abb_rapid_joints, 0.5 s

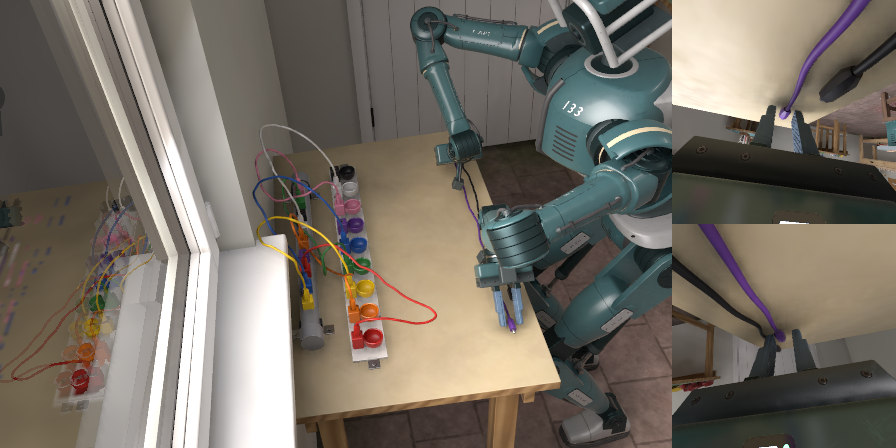R joints 102 26 -136 128 -98 96 11, 293 -270 20, 0 -71 -71, 100 0 0, 24. L joints 100 32 -134 130 -103 99 10, 289 286 17, 0 71 -71, -100 0 -1, 24. Torso joints 295. Base. Camera 601 1213 1182, 1 -74 -67, -99 9 -11
T_ROB_R: MoveAbsJ [102.1,26.2,-135.6,128.4,-98.0,96.3,10.9], vmax, fine, tool0;
T_ROB_R: g_MoveTo 23.6;
T_ROB_L: MoveAbsJ [99.6,31.8,-134.4,130.1,-103.0,99.5,10.2], vmax, fine, tool0;
T_ROB_L: g_MoveTo 23.6;
Set_torso [295.2];
Set_base [0.0,0.0,0.0];

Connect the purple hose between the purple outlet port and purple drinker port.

T_ROB_R: MoveAbsJ [101.3,26.0,-136.0,127.9,-98.8,95.9,11.1], vmax, fine, tool0;
T_ROB_L: MoveAbsJ [99.2,31.5,-134.5,129.8,-103.2,99.3,10.4], vmax, fine, tool0;
Set_base [0.2,-0.1,0.0];
